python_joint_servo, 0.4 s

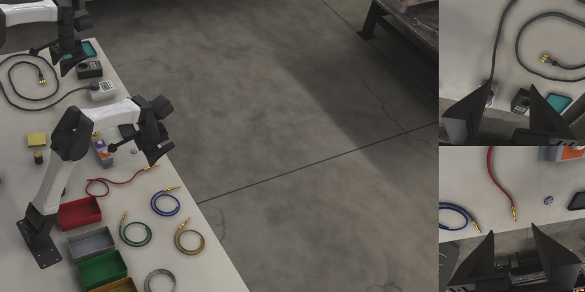R joints 10 27 79 56 89 12, 478 -217 886, 30 6 -95, 3 100 8, 75. L joints 1 24 74 82 90 -1, 397 295 928, 1 -1 -100, 2 100 -1, 75. Camera -201 -1339 2286, 47 53 -71, 81 -57 12
right.servo_j([0.169, 0.468, 1.379, 0.981, 1.559, 0.212])
right.gripper.move(0.075)
left.servo_j([0.013, 0.419, 1.285, 1.425, 1.563, -0.010])
left.gripper.move(0.075)

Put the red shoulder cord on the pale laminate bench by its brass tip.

right.servo_j([0.168, 0.426, 1.372, 1.025, 1.559, 0.211])
right.gripper.move(0.074)
